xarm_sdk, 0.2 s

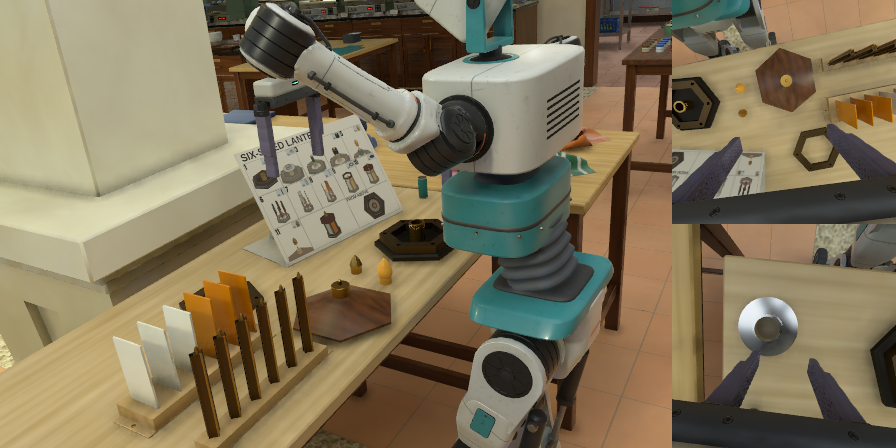R 346 -363 869, 0 0 -100, 0 100 0, 72. L 380 223 1140, 0 0 -100, 0 100 0, 128. Base. Camera -447 1132 1502, 59 -71 -38, -80 -59 -11
right.set_servo_cartesian([346.0, -363.4, 869.0, 179.9, 0.2, 180.0])
right.set_gripper_position(479)
left.set_servo_cartesian([380.0, 223.2, 1140.2, 180.0, 0.0, -179.9])
left.set_gripper_position(850)
base.move(0.0, 0.0, 0.0)

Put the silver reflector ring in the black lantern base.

right.set_servo_cartesian([334.8, -373.7, 875.0, 179.9, 0.2, 176.5])
